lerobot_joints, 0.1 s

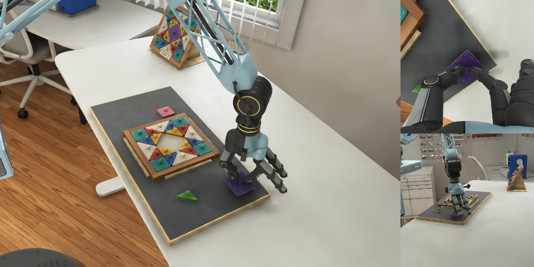R joints -4 53 -32 98 42 38 -7, 732 -233 70, 5 -4 -100, 73 -68 6, 7, tips 0 -17 176, 30 118 163, 0 14 178, -30 119 162. Torso joints 622. Base. Camera 229 -751 822, 42 63 -65, 87 -49 8
{"j1.pos": -4.1, "j2.pos": 53.2, "j3.pos": -32.2, "j4.pos": 97.7, "j5.pos": 41.5, "j6.pos": 37.7, "j7.pos": -7.3, "grip.pos": 5, "thumb_x.pos": 0.0, "thumb_y.pos": -16.9, "thumb_z.pos": 175.9, "index_x.pos": 30.3, "index_y.pos": 117.5, "index_z.pos": 163.1, "middle_x.pos": 0.0, "middle_y.pos": 13.8, "middle_z.pos": 178.0, "ring_x.pos": -30.3, "ring_y.pos": 118.8, "ring_z.pos": 161.9, "t1.pos": 621.5, "forward.pos": 0.0, "left.pos": 0.0, "turn_left.pos": 0.0}

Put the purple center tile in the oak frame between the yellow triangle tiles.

{"j1.pos": -5.7, "j2.pos": 49.3, "j3.pos": -31.9, "j4.pos": 100.8, "j5.pos": 39.1, "j6.pos": 37.6, "j7.pos": -10.5, "grip.pos": 0, "thumb_x.pos": 0.0, "thumb_y.pos": -13.2, "thumb_z.pos": 174.9, "index_x.pos": 30.3, "index_y.pos": 113.9, "index_z.pos": 165.9, "middle_x.pos": 0.0, "middle_y.pos": 8.4, "middle_z.pos": 176.4, "ring_x.pos": -30.3, "ring_y.pos": 112.8, "ring_z.pos": 165.9, "t1.pos": 621.6, "forward.pos": -0.1, "left.pos": 0.0, "turn_left.pos": 0.0}
